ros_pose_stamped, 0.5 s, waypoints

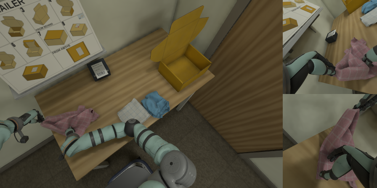R 520 69 21, 1 -1 -100, 100 -1 1, 40, tips 13 13 105, 18 65 105, 3 66 106. L 631 131 172, 1 0 -100, -64 77 0, 0, tips 12 -36 106, 18 -43 106, 3 -36 104. Base. Camera 196 -133 897, 32 -28 -91, -60 -80 3
right_pose: {position: {x: 0.5195, y: 0.0689, z: 0.0214}, orientation: {x: 0.709, y: 0.705, z: 0.002, w: 0.007}}
right_gripper: {position: 0.0398}
right_thumb: {thumb_x: 0.0126, thumb_y: 0.0131, thumb_z: 0.1047}
right_index: {index_x: 0.0175, index_y: 0.0652, index_z: 0.1054}
right_middle: {middle_x: 0.0034, middle_y: 0.0658, middle_z: 0.1055}
left_pose: {position: {x: 0.6307, y: 0.1313, z: 0.1724}, orientation: {x: -0.339, y: 0.941, z: -0.001, w: 0.003}}
left_gripper: {position: 0.0000}
left_thumb: {thumb_x: 0.0121, thumb_y: -0.0357, thumb_z: 0.1056}
left_index: {index_x: 0.0185, index_y: -0.0434, index_z: 0.1058}
left_middle: {middle_x: 0.0035, middle_y: -0.0361, middle_z: 0.1043}
base: {forward: 0.0000, left: 0.0000, turn_left: 0.000}

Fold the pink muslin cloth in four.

right_pose: {position: {x: 0.5210, y: 0.0688, z: 0.0130}, orientation: {x: 0.709, y: 0.705, z: 0.003, w: 0.007}}
right_thumb: {thumb_x: 0.0128, thumb_y: 0.0138, thumb_z: 0.1043}
right_index: {index_x: 0.0175, index_y: 0.0654, index_z: 0.1054}
right_middle: {middle_x: 0.0035, middle_y: 0.0659, middle_z: 0.1055}
left_pose: {position: {x: 0.6307, y: 0.1313, z: 0.1725}, orientation: {x: -0.340, y: 0.941, z: -0.001, w: 0.003}}
left_thumb: {thumb_x: 0.0144, thumb_y: -0.0541, thumb_z: 0.0990}
left_index: {index_x: 0.0166, index_y: -0.0318, index_z: 0.1009}
left_middle: {middle_x: 0.0040, middle_y: -0.0327, middle_z: 0.1024}
base: {forward: 0.0000, left: 0.0001, turn_left: 0.000}
